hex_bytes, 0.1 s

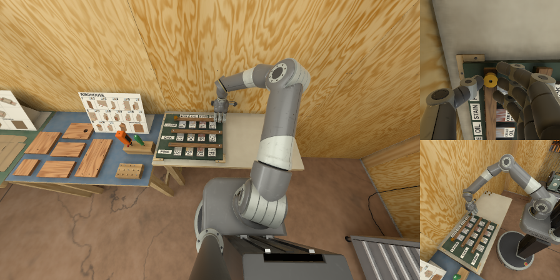R 72 804 656, -1 100 0, -10 0 -100, 23, tips 0 -23 176, 30 20 177, 0 23 178, -30 17 177. Base. Camera 879, 0 87 50, 100 0 0

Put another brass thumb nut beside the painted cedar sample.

80080480480380D964F31800800800800800800800800800800800800800800800
